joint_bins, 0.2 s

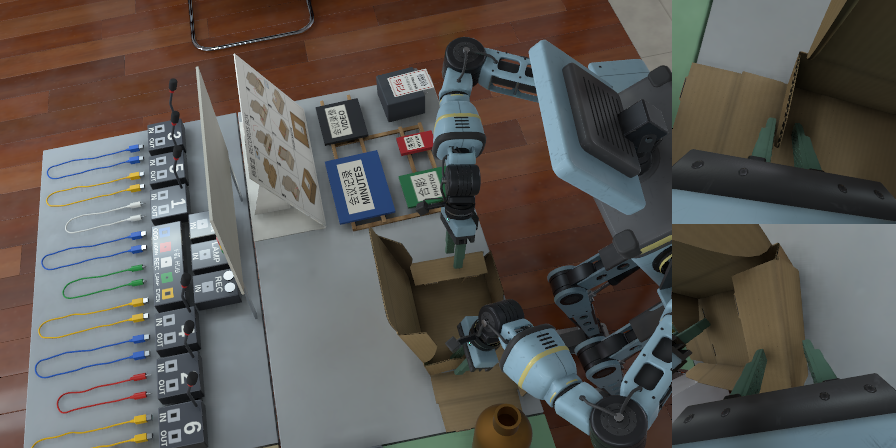R joints 132 36 -104 117 87 -56 81, 480 -54 856, 17 37 -92, 6 -93 -36, 51. L joints 119 46 -98 117 60 -75 76, 536 191 803, 40 0 -92, 0 -100 0, 23. Torso joints 329. Base. Camera 773 824 2407, -2 -56 -83, -98 18 -10

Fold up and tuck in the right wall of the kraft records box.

128 128 128 128 129 128 128 117 144 134 130 145 143 118 131 86 127 128 128 128
